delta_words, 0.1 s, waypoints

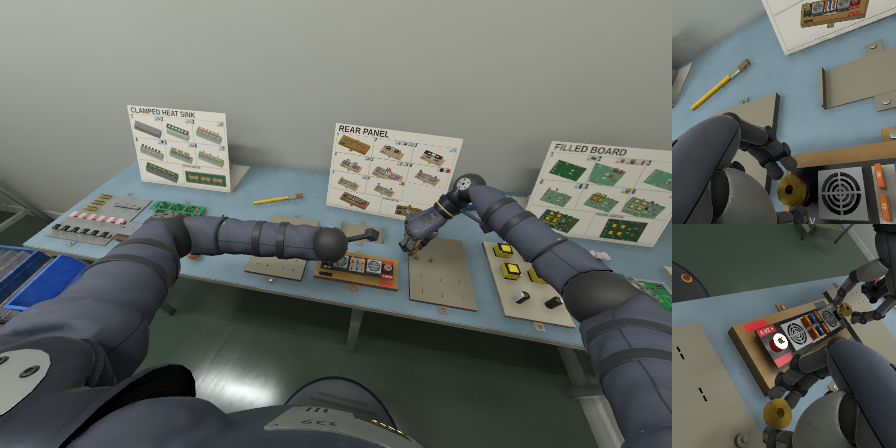R 236 557 385, -1 100 0, -95 0 -33, 20, tips 14 29 124, 24 63 125, 6 64 125, -10 42 57, -22 41 52. L -25 561 368, 0 100 0, 27 0 -96, 32, tips 15 -24 124, 24 -70 125, 6 -70 125, -10 -40 66, -21 -39 59. Base. Camera 1426, 0 76 66, 100 0 0

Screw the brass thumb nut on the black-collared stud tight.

R left 22 up 7 near 16 ccw 23 close 15t501510498i499496499m500495498r501499500l500501499 L left 1 down 1 open 1t500500500i500500500m500499500r500499500l501500500 B500500500
